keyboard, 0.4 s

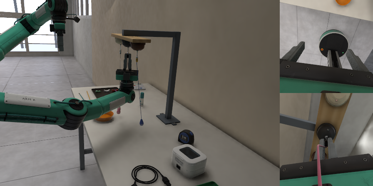R -51 165 1065, 0 -100 0, -100 0 4, 9. L -404 148 1128, 0 100 0, 39 0 -92, 110. Camera 548, 2 32 95, 100 -5 0

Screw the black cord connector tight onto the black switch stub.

R> a1 q46 x8
